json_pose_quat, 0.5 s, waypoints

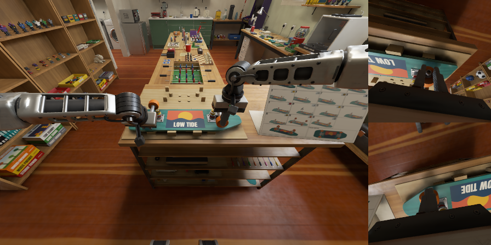R 489 -165 106, 0 0 -100, 1 100 0, 0. L 483 159 88, 48 6 -88, 1 100 7, 19. Base. Head 0 45. Camera 121 0 473, 71 0 -71, 0 -100 0
{"right": {"position": [0.489, -0.165, 0.106], "rotation": [0.002, 0.005, 1.000, 0.002], "gripper": 0.000}, "left": {"position": [0.483, 0.159, 0.088], "rotation": [0.245, 0.011, 0.969, 0.032], "gripper": 0.019}, "base": [0.000, 0.000, 0.000], "head": [-0.002, 0.786]}

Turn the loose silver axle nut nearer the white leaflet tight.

{"right": {"position": [0.489, -0.177, 0.099], "rotation": [0.003, 0.004, 1.000, 0.003]}, "left": {"position": [0.482, 0.159, 0.123], "rotation": [0.095, 0.007, 0.995, 0.016], "gripper": 0.024}, "head": [-0.004, 0.784]}
